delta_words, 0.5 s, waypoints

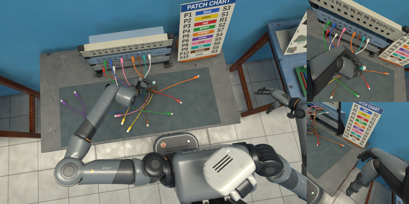R 593 972 212, -28 95 -11, -32 2 95, 96, tips 17 -13 122, 29 106 123, 6 107 125, -18 107 121. L -22 916 295, 75 64 15, 55 -50 -67, 6, tips 17 -36 124, 25 -58 124, 6 -59 125, -14 -43 57. Base. Camera 1196, 0 98 21, 100 0 0

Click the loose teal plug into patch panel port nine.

R right 0t500500500i500500500m500500500r500500500 L left 16 up 26 away 64 tipnear 5 ccw 24 tipright 15 close 6t502485495i500506498m500511495r500501500 B500500500
